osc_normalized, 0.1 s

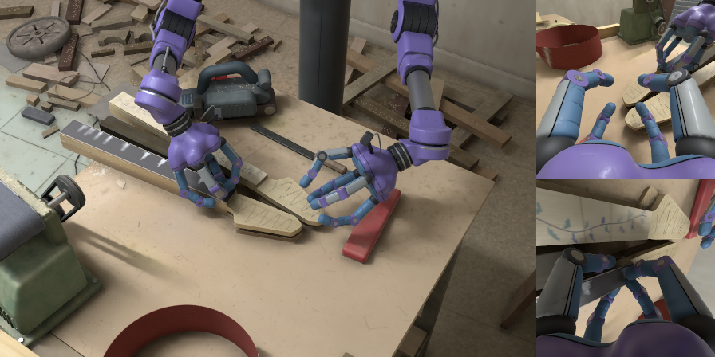R 661 -335 58, 33 44 -83, 92 3 38, 30, tips 0 -37 176, 12 0 165, 0 12 165, -37 9 176. L 759 -140 118, 23 -92 -31, -63 -39 68, 65, tips 0 43 179, 42 0 179, 0 -42 179, -42 0 179. Camera 1640 -306 1185, -67 5 -74, 10 99 -2

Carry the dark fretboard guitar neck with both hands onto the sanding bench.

[0.000, 0.000, 0.000, 0.000, 0.000, 0.000, 0.85, 0.000, 0.000, 0.000, 0.000, 0.000, 0.000, 0.000, 0.000, 0.000, 0.004, -0.008, -0.002, 0.000, 0.000, 0.000, 0.000, 0.000, 0.000, 0.33, 0.000, 0.000, 0.000, 0.000, 0.000, 0.000, 0.000, 0.000, 0.000, 0.000, 0.000, 0.000]
